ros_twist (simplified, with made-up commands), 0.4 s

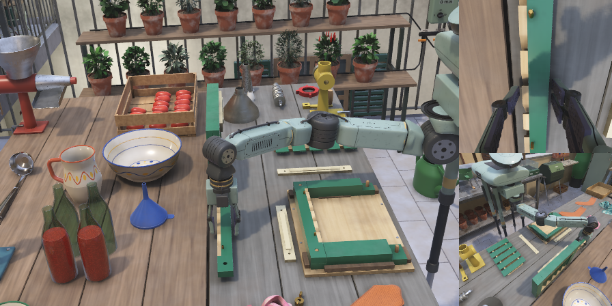R 886 181 900, 0 0 -100, -100 1 0, 54. Base. Camera 866 1417 1848, 0 -87 -50, -100 3 -5

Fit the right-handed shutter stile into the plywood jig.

twist: {linear: {x: 0.000, y: 0.000, z: -0.001}, angular: {x: 0.00, y: 0.00, z: 0.00}}
gripper: {position: 0.031}
cmd_vel: {linear: {x: 0.000, y: 0.000}, angular: {z: 0.000}}
